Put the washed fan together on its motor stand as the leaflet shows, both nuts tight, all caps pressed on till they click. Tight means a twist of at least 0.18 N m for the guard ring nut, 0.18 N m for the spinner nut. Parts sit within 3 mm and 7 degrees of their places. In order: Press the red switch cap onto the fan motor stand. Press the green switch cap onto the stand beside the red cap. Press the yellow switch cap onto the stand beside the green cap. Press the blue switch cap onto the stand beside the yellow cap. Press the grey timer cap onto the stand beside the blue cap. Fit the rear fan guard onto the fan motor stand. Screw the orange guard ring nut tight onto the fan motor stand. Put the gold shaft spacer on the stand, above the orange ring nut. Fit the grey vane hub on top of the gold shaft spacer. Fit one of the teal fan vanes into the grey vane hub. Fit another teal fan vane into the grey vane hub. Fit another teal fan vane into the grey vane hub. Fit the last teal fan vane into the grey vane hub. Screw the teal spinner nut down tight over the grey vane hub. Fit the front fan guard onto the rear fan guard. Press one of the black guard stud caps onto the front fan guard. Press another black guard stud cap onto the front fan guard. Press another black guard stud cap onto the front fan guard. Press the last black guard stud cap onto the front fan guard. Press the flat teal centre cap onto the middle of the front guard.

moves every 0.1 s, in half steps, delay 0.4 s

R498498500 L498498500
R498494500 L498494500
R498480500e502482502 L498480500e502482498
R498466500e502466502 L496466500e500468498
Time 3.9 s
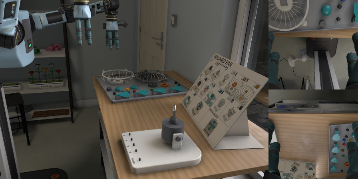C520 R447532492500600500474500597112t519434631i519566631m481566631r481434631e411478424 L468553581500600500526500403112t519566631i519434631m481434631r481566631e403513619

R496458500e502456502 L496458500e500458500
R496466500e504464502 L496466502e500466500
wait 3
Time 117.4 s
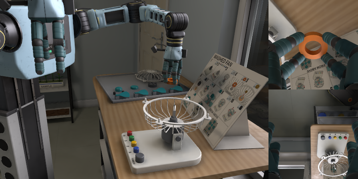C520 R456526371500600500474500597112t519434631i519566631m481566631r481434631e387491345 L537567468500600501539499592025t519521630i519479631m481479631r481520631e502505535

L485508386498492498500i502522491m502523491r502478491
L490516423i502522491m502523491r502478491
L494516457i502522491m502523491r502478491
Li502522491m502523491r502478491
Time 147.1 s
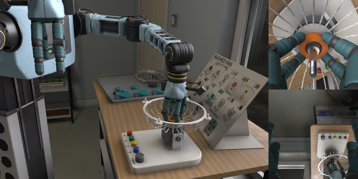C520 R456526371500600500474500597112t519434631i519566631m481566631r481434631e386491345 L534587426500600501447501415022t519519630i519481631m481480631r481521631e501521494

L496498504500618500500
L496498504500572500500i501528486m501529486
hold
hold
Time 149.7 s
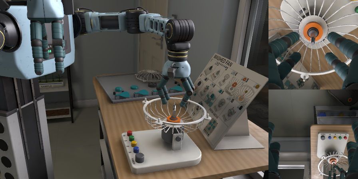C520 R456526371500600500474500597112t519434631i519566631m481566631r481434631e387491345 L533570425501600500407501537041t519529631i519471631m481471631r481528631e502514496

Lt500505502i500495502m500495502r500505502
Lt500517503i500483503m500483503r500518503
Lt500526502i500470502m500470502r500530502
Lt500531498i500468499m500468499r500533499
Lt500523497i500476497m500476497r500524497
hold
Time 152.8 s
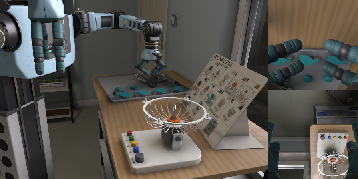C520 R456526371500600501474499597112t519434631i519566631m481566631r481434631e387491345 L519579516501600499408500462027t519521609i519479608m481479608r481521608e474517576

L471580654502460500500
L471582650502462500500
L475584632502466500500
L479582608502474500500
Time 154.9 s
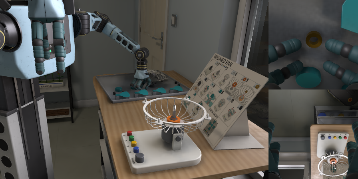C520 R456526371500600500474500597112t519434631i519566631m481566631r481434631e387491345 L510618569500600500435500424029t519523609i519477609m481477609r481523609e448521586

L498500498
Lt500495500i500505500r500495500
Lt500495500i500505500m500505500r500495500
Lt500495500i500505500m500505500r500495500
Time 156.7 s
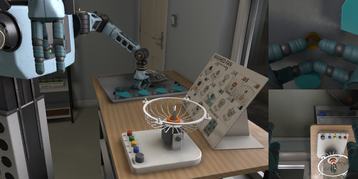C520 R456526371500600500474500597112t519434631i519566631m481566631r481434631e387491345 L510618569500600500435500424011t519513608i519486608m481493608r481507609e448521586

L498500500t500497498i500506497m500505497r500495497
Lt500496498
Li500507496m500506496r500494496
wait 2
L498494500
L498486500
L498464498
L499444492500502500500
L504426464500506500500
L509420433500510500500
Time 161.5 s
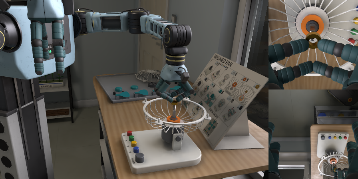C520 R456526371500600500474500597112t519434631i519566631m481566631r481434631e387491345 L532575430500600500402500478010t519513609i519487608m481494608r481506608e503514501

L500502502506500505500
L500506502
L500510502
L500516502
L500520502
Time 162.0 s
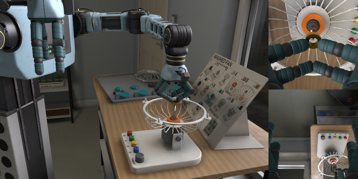C520 R456526371500600500474500597112t519434631i519566631m481566631r481434631e387491345 L532575430499600500402499478010t519513609i519487608m481494608r481506608e503514502

L498524504t500495496i500506496
L498524504
L498522504
L498520502
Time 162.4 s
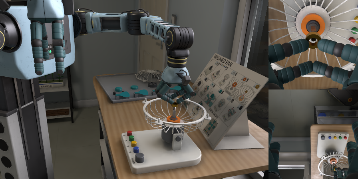C520 R456526371500600500474500597112t519434631i519566631m481566631r481434631e387491345 L533577430498600502402498478010t519513609i519487608m481494608r481506608e503515499

L498522502
L498526502
L500530502t500497500i500508495
L502530502
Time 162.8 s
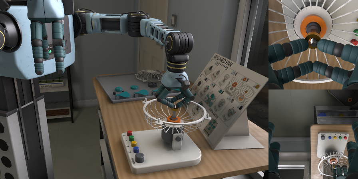C520 R456526371500600500474500597112t519434631i519566631m481566631r481434631e387491345 L533581430498600502402498478010t519512608i519486609m481494608r481506608e503517499

L502526504
L500514504
hold
hold
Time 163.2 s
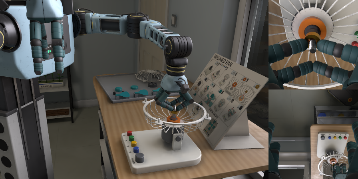C520 R455526371500600500474500597112t519434631i519566631m481566631r481434631e387491345 L532584430498600502402498478010t519512608i519486609m481494608r481506608e503519499

hold
hold
Lt500497498i500504498m500503498r500497498
Lt500499500i500499500m500501500r500501500
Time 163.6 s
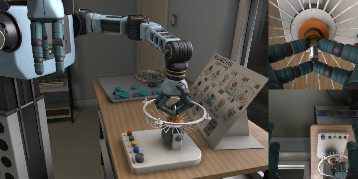C520 R456526371500600500474500597112t519434631i519566631m481566631r481434631e387491345 L533587430498600502402498478010t519513609i519487608m481494608r481506608e503520499

Lt500502500i500498500m500498500r500502500
Lt500505500i500495500m500496500r500504500
Lt500511500i500491500m500486500r500513500
Lt500507500i500494500
hold
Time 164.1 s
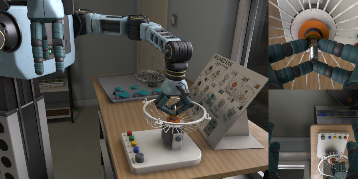C520 R456526371500600500474500597112t519434631i519566631m481566631r481434631e387491345 L533587430498600502402498478010t519513609i519487608m481494608r481507608e503520499

Lr500505500
L498482502
L498454502
L498422502m500499500
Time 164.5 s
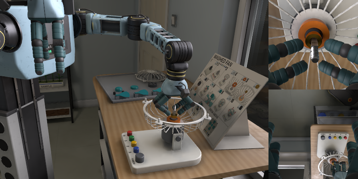C520 R456526371500600500474500597112t519434631i519566631m481566631r481434631e387491345 L533587430498600502402498478026t519522609i519480609m481483608r481517609e503520499

L498398504
L498406504
L498434504
hold
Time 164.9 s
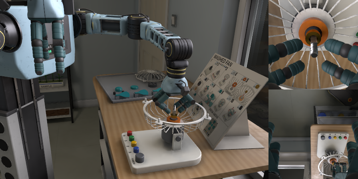C520 R456526371500600500474500597112t519434631i519566631m481566631r481434631e387491345 L533583430498600502402498478026t519522609i519479609m481480608r481520609e503519499

hold
hold
hold
hold
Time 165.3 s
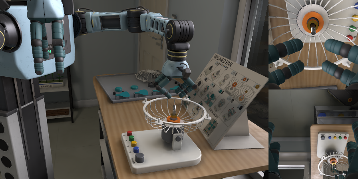C520 R456526371500600500474500597112t519434631i519566631m481566631r481434631e387491345 L532571430498600502402499478026t519522609i519479609m481479608r481521609e503513500

Lt500502503i500497503m500497503r500503503
Lt500518513i500480514m500480514r500520514
Lt500539516i500452516m500452516r500548516
Lt500557508i500439507m500439507r500561507
Lt500556492i500443492m500443492r500558492
Lm500464487
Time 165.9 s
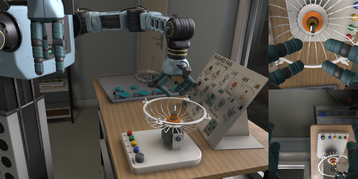C520 R456526371500600500474500597112t519434631i519566631m481566631r481434631e387491345 L532570430498600502402498478028t519523611i519478610m481478610r481522610e503512500

Lt500517489i500482489m500482489r500518489
L500498504
Lm500496497
L502498518500496500500t500487508i500513508m500513508r500487508
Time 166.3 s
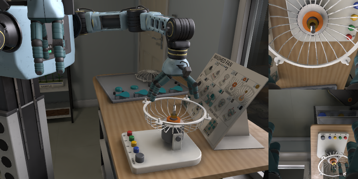C520 R456526371500600500474500597112t519434631i519566631m481566631r481434631e387491345 L532570430498600502402498478112t519585620i519418621m481417620r481584621e503512500

L504500545500488500500t500487508
L510502583500478500500t500487508i500513508m500513508
L514502626498468500500t500488508i500510506m500511507r500489507e516492620
L519504657498460500500t500488508i500513508m500510507r500489508e507488647
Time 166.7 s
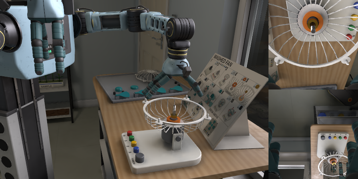C520 R456526371500600500474500597112t519434631i519566631m481566631r481434631e387491345 L533570430498600502402498478112t519592614i519410616m481407614r481594613e503512500

L519504675500454500500t500488507i500512506m500512507r500487508e496492656
L518504681500452500500t500487505i500512505m500513506r500486507
L518504683500452502500t500488502i500512502m500514504r500485504
L518506685500452502500t500488501i500513501m500511502r500488502
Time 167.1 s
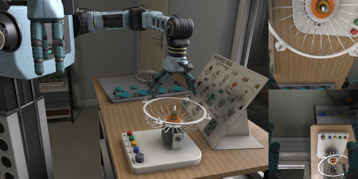C520 R456526371500600501474499597112t519434631i519566631m481566631r481434631e387491345 L534570442498600502405499467112t519576625i519425625m481422624r481579623e505512509

L516508684502450502500t500489500i500512500m500513501r500487501
L514512686502450500500t500489500i500511500m500512500r500488500
L508516684502450500500t500489500i500511500m500511500r500489500
L504520683502450500500t500489500i500511500m500511500r500489500
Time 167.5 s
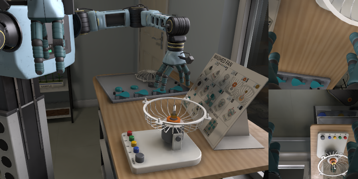C520 R456526371500600501474499597112t519434631i519566631m481566631r481434631e387491345 L538571469499600500416499446105t519560631i519439631m481437631r481563631e503511534

L498526683502452500500t500489500i500511500m500511500r500489500
L492532682502452500500t500490500i500511500m500511500r500489500
L486536681502452500500t500496500i500504500m500510500r500490500
L482540681502452500500t500496500i500505500m500504500r500496500
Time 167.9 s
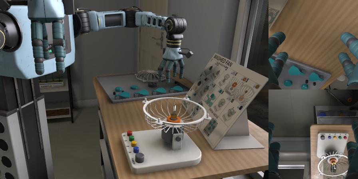C520 R456526371500600501474499597112t519434631i519566631m481566631r481434631e387491345 L540572496499600499433499426078t519547631i519452631m481450631r481550631e495513555

L476544679502452500500m500504500r500496500
L472550676502452498500t500495499i500508499m500506499r500494499
L469552672502452498500t500499500i500502500m500503500r500497500
L467554672502454498500m500501500r500499500
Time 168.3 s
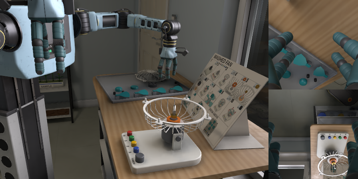C520 R456526371500600501474499597112t519434631i519566631m481566631r481434631e387491345 L540577523499600499454498411059t519537631i519462631m481462631r481538631e482516570

L465554669502454500500t500502500i500498500m500499500
Re502500500 L465558669502454500500e441512522
L465562667502454500500
L468564656502458498500
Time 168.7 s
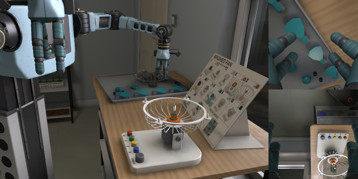C520 R456526371500600500474500597112t519434631i519566631m481566631r481434631e387491345 L536585550499600499477499403051t519534631i519467631m481466631r481534631e468519579

L471566634502464498500
L478566600504474498500
L486566561
L493554529502492498500
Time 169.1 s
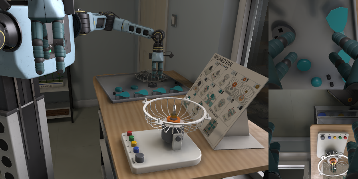C520 R456526371500600500474500597112t519434631i519566631m481566631r481434631e387491345 L532594576499600499501499400054t519535631i519465631m481465631r481535631e459520583

L497534510
hold
hold
hold
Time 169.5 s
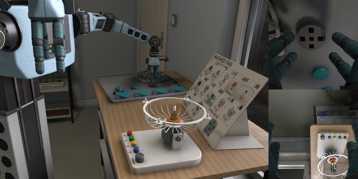C520 R456526372500600500474500597112t519434631i519566631m481566631r481434631e387491345 L529604591500600499515499401054t519535631i519465631m481465631r481535631e458521584

hold
hold
hold
L498498498
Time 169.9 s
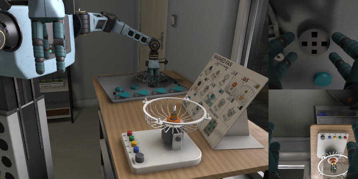C520 R456526371500600500474500597112t519434631i519566631m481566631r481434631e387491345 L529608592500600500516499401054t519535631i519465631m481465631r481535631e459521583

L496498496
L497498494
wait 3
L498518500
L498534500
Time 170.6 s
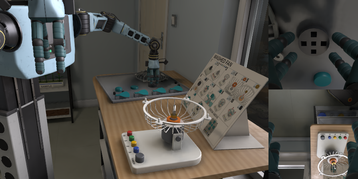C520 R456526371500600500474500597112t519434631i519566631m481566631r481434631e387491345 L528608591500600500516500401054t519535631i519465631m481465631r481535631e459521583

L498534500
L498522500
hold
hold
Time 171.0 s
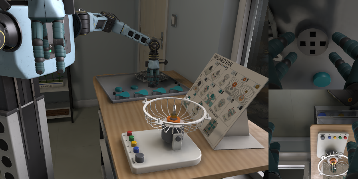C520 R456526371500600500474500597112t519434631i519566631m481566631r481434631e387491345 L528609591500600500516500401054t519535631i519465631m481465631r481535631e459521583

hold
hold
Lt500495500i500505500m500505500r500495500
hold
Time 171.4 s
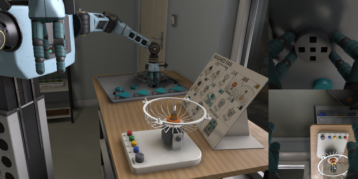C520 R456526371500600500474500597112t519434631i519566631m481566631r481434631e387491345 L529613591500600500516500401054t519535631i519465631m481465631r481535631e461521582

Lt500495500i500505500m500505500r500495500
Lt500495500i500505500m500505500r500495500
Lt500495500i500505500m500505500r500495500
Lt500495500i500505500m500502500r500495500
Lt500494499i500510498m500510498r500490498
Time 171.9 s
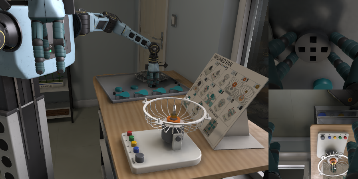C520 R456526371500600500474500597112t519434631i519566631m481566631r481434631e387491345 L528613591500600500516500401047t519531631i519468631m481468631r481531631e461521582

Lt500483495i500527491m500528491r500473491
Lt500473488i500542479m500543479r500459479
Lt500471487i500544476m500544476r500456476
Li500543477
Lt499473489r500458477
hold
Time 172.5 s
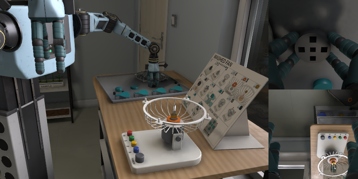C520 R456526371500600500474500597112t519434631i519566631m481566631r481434631e387491345 L528613591500600500516500401039t519527631i519472631m481472631r481528631e461521582

hold
L499478492502502500500
L498458482500504500500
L499440450500512500500
L502432416500522500500
L504428382500532500500
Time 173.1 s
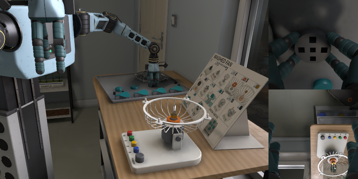C520 R456526371500600500474500597112t519434631i519566631m481566631r481434631e387491345 L528613591500600500516500401036t519525630i519473631m481473631r481526631e461521582

L504424360500538502500
L503424346500540502500
L502426339500542502500
L502428335500542502500
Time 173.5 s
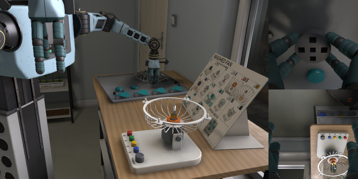C520 R456526372500600500474500597112t519434631i519566631m481566631r481434631e387491345 L529604583500600500509500400036t519525630i519473631m481473631r481526631e458520584

L502428335500542502500
L503428333500544502500
L503430333498544502500
Re502500500 L503434331498544500500e585484454
